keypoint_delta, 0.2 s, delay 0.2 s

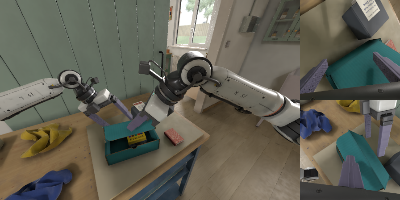R -62 263 269, -59 79 15, 25 0 97, 0. L -150 348 388, 46 87 17, 88 -47 0, 120. Base. Camera 451, 0 51 86, 100 0 0

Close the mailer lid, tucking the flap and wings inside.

R500500500501500500501500500 L541500513500499502500499502 B500500500
